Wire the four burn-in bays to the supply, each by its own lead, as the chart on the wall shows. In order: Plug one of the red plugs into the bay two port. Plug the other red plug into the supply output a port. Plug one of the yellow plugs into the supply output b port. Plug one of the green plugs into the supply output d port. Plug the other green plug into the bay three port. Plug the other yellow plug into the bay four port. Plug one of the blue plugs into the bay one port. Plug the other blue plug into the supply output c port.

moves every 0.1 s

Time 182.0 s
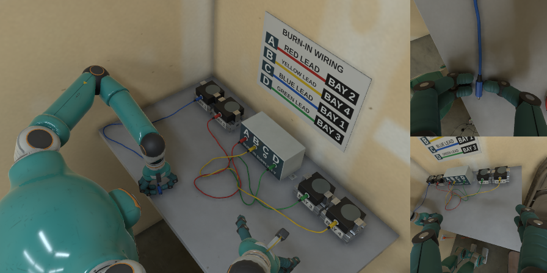C548 R536713361529567568576528441126t500425646i512574647m488574647e483682257 L462789447500600500596500528015t500516629i512484630m488483630e412715502

Li500504501m500504501
Lt500498501i500504501m500504501
Lt500497500i500505500m500504500
Lt500497500i500505500m500504500
Lt500499500i500505500m500504500
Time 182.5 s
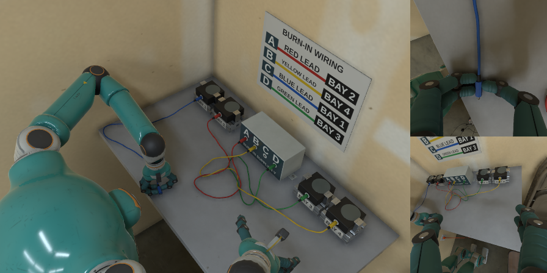C548 R536713361529567568576528441126t500425646i512574647m488574647e483682257 L462789447500600500596500528008t500514629i512490631m488488630e412715502

L499502500t500499499i500501499m500501500
Lt500494496i500505497m500504498
Lt500488492i500508494m500508495
L500499500t500487492i500509494m500509495
L500493500i500510495m500510496
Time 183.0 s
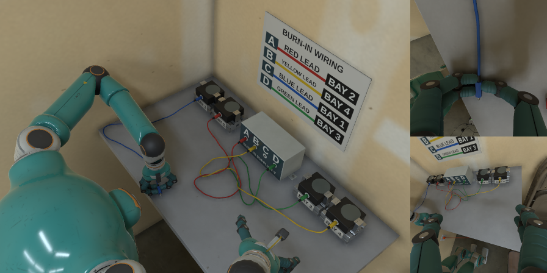C548 R536713361529567568576528441126t500425646i512574647m488574647e483683257 L462789447500600500596500528005t500512628i512491629m488489629e412715502

L500485500500497500500m500510495
L500478500500492500500
L501472500500485499500t500488493i500511495m500510495e499481500
L503469499500477499500
L507468498500470500500
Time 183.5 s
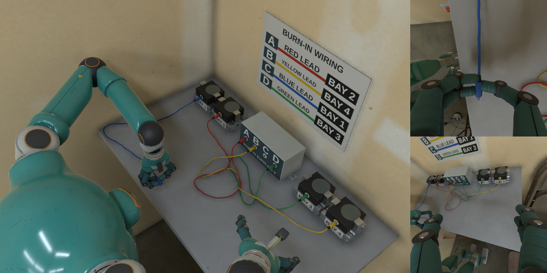C548 R536713361529567568576528441126t500425646i512574647m488574647e483683257 L462775447501600500585499553004t500512628i512491630m488489630e412707502

L512470497500466500500
L518474496500465500500
L522479494500464499500
L525485493500464499500e521491491
L528491493500464499500e523493489
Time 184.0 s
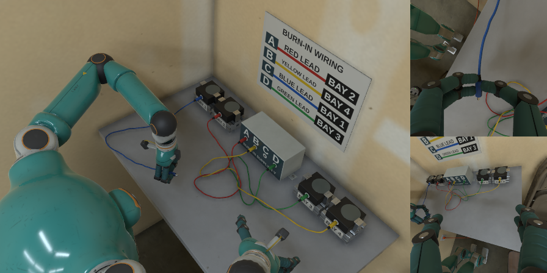C548 R536713361529567568576528441126t500425646i512574647m488574647e483682257 L473763444500600500534500594004t500511628i512491630m488489630e420701499

L530494493500464499500e524496488
L530497493500464499500e525498487
L531498492500464499500
L534498492500464499500
L534497492500467499500
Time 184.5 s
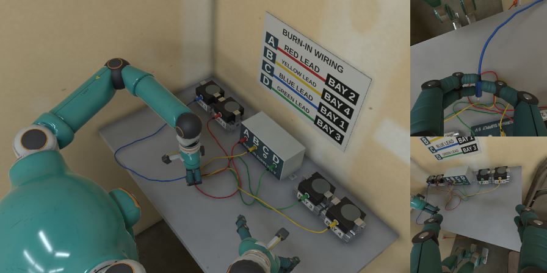C548 R536713361529567568576528441126t500425646i512574647m488574647e483682257 L491762440500600500467500595004t500511628i512491630m488489630e434700492

L531498492500472499500
L527498493500481499500
L521499494500491499500
L514499496
hold
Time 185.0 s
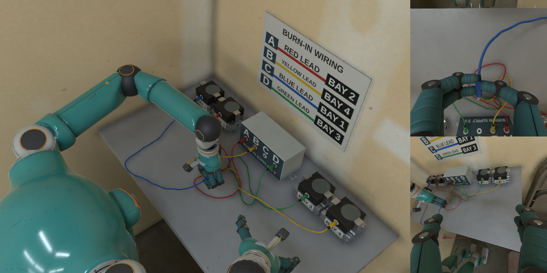C548 R536713361529567568576528441126t500425646i512574647m488574647e483682257 L502761437500600500446500584004t500511628i512491630m488489630e443700485

hold
L500500500
hold
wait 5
B503500500
B514500500
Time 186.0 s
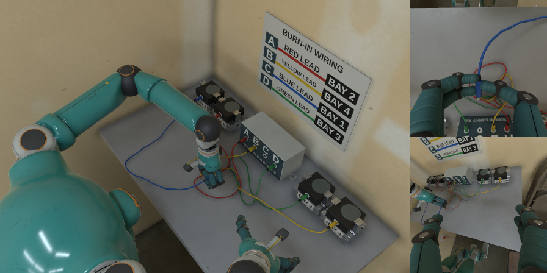C548 R536713361529567568576528441126t500425646i512574647m488574647e483682257 L502761437501600500446500584004t500511628i512491630m488489630e444700485

L501501501 B529499500
B543499500
B553499500
B557499500
B554500500
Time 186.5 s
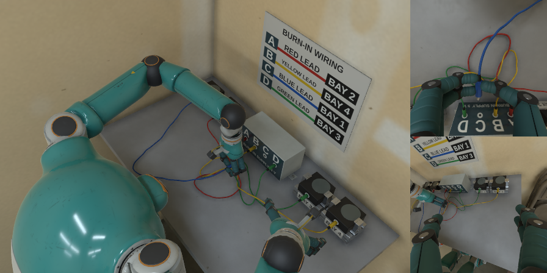C548 R555713375529567568576528441126t500425646i512574647m488574647e502682271 L522761451500600500446500584004t500511628i512491630m488489630e463701498

B545500500
B532500500
B517499500
hold
Lt500488493i500511494m500511495
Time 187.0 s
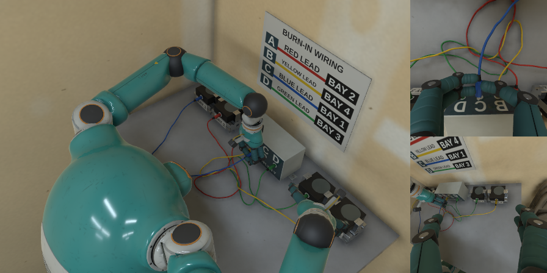C548 R568713384529567568576528441126t500425646i512574647m488574647e514682280 L534761460500600500446500584004t500511628i512491630m488489630e475700507

hold
hold
hold
hold
Lt500487492m500512493
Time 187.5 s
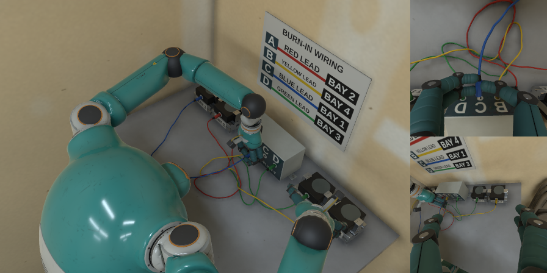C548 R567713384529567568576528441126t500425646i512574647m488574647e514682279 L533761459500600500446500584004t500511628i512492630m488490631e474701507

hold
hold
L501501501
L506502504
L511506508
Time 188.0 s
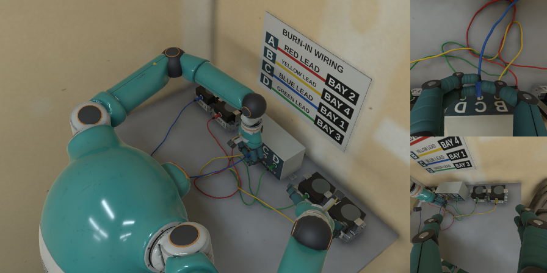C548 R567713384529567568576528441126t500425646i512574647m488574647e514682279 L534761460500600500446500584004t500511628i512491630m488490631e475701507

L516515512
L518523514
L515527512
L511527509
L507522506500500500500
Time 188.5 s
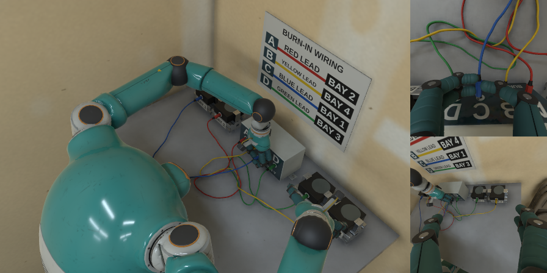C548 R567713384529567568576528441126t500425646i512574647m488574647e514682279 L542773466500600500446500584004t500511628i512491630m488490631e478708505

L504516503
L502508501
hold
hold
hold
L500499501500499500500
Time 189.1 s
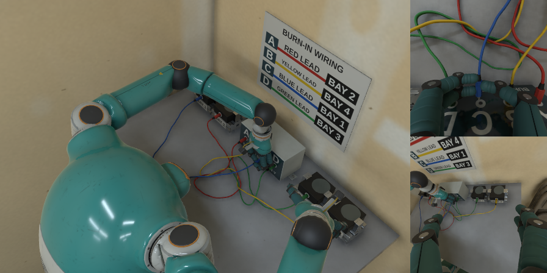C548 R567713384529567568576528441126t500425646i512574647m488574647e514682279 L544777467500600500446500584004t500511628i512491630m488490631e478711504

L500498502500498501500
L501498503500498501500
L503499503
L504500503
L505500503
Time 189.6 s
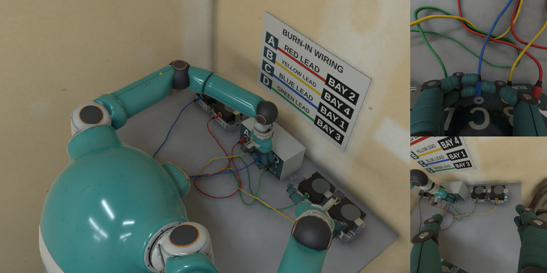C548 R567713384529567568576528441126t500425646i512574647m488574647e514682279 L545777468499600499444500583004t500511628i512491630m488490631e479711504

L505500504
L505499504500499500500
L506499505
L507499506
L507499508
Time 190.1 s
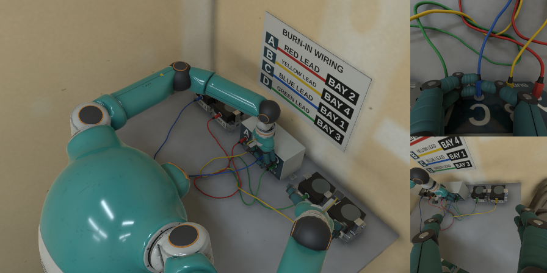C548 R567713383529567568576528441126t500425646i512574647m488574647e514682279 L546777469499600499444500583004t500511629i512491631m488490630e479711503

L508499509
L508499509
L508499510
L509499512
L511499513
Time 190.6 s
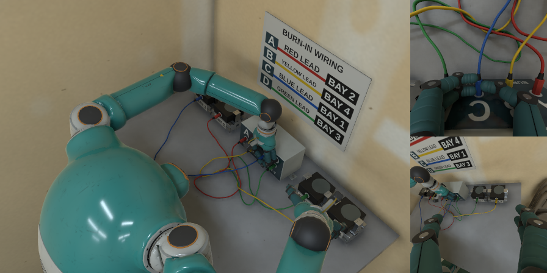C548 R566713383529567568576528441126t500425646i512574647m488574647e514682279 L547776470498600499445500583004t500511629i512491631m488490631e480711502

L501501501500500500500
L501501501
hold
L502500502500499500500
hold
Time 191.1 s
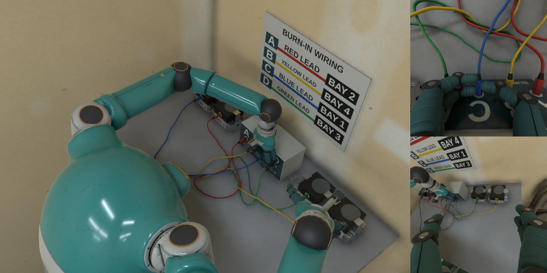C548 R567713384529567568576528441126t500425646i512574647m488574647e514682279 L547776470498600499445500583004t500511629i512491631m488490630e480711503

hold
L501500501501499499500
L500500500
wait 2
Lt500488493m500510495
Lt500492495i500507495m500506496
Lt500500499i500499498m500499499
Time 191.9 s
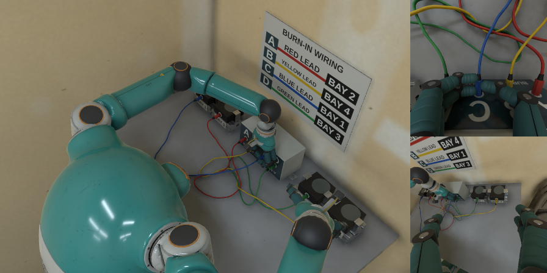C548 R567713384529567568576528441126t500425646i512574647m488574647e514682279 L547776470499600500444500583004t500511629i512491631m488490631e479711503

L500501500t500505501i500493500m500495500
Lt500506501i500493500m500494500
Lt500506501i500493500m500494500
Li500497500m500497500
Lt500501500
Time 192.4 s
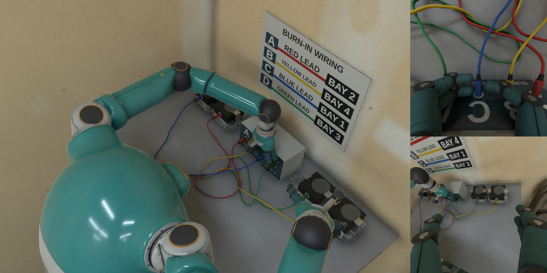C548 R567713384529567568576528441126t500425646i512574647m488574647e514682279 L547777470499600500444500583017t500518629i512483630m488485630e479711503

L499498499
L498490498500500499500t500499500
L495481497500500496500m500499501
L488474492501500489500
L481472488501500483500
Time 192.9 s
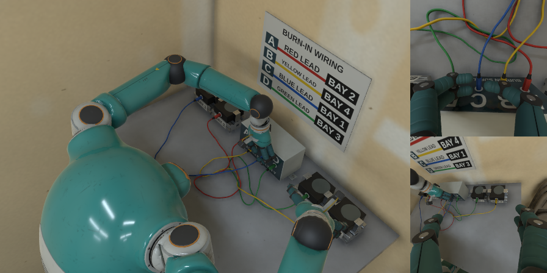C548 R567713384529567568576528441126t500425646i512574647m488574647e514682279 L543768468511599501444506583017t500517629i512483631m488483631e475707507

L475474483502500478500
L471477479502501476500
L471481478501501478500e472491518
L473485479500500482500e480493512
L479489483500500489500
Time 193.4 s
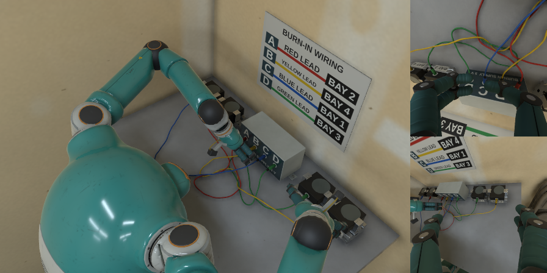C548 R567713384529567568576528441126t500425646i512574647m488574647e514683279 L529757457547588503450524583017t500517629i512483631m488483631e460702517

L485493488500500495500
L492496494
hold
hold
hold
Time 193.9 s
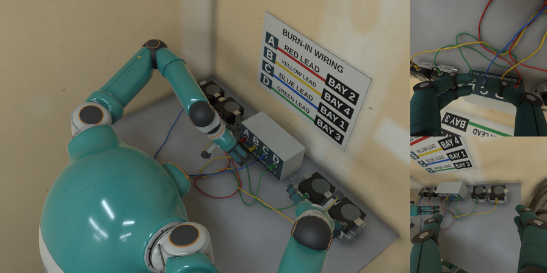C548 R567713384529567568576528441126t500425646i512574647m488574647e514683279 L526755455549587503450525583017t500517629i512483631m488483631e459701518

hold
hold
hold
hold
hold
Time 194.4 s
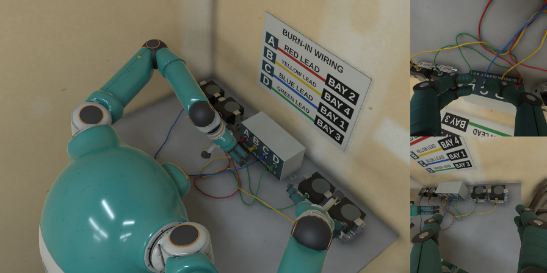C548 R567713384529567568576528441126t500425646i512574647m488574647e514683279 L526755455549587503450525583017t500517629i512483631m488483631e459701518

done
